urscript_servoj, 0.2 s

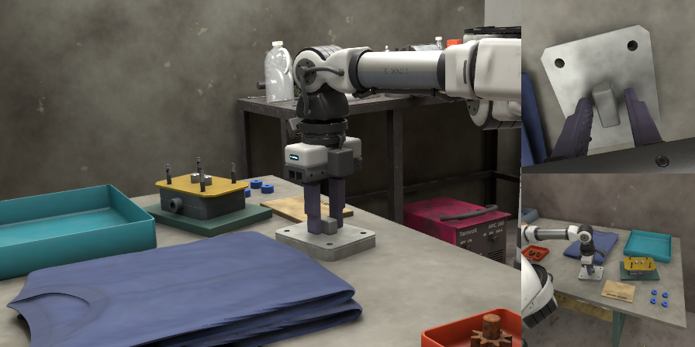R joints -88 99 81 136 78 89 7, 555 107 35, 1 0 -100, -83 -56 -1, 34. Torso joints 583. Base. Camera 696 1056 328, -5 -97 -22, -100 6 -6
servoj([-1.5350, 1.7259, 1.4224, 2.3693, 1.3667, 1.5546, 0.1256])
rq_move(177)
set_torso([0.583])
set_base([0.000, 0.000, 0.0000])

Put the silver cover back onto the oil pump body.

rq_move(255)
set_base([0.000, 0.000, 0.0001])
